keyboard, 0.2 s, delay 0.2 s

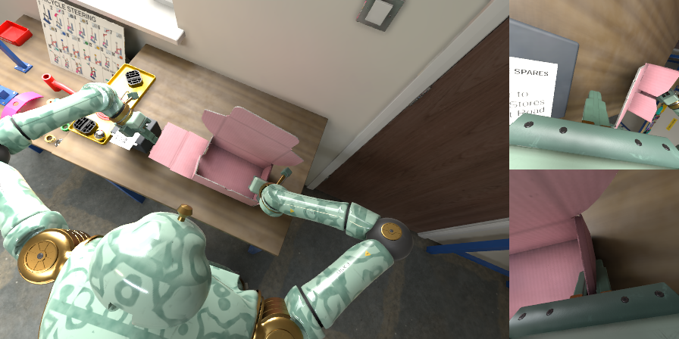R 110 839 281, -8 85 53, 91 28 -31, 8. L -267 778 404, 54 82 -20, 77 -58 -28, 0. Base. Camera 1641, 9 93 37, 99 -10 0

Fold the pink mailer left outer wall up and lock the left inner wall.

R> a1 f1 k1 l3 x8 L> d12 f5 s4
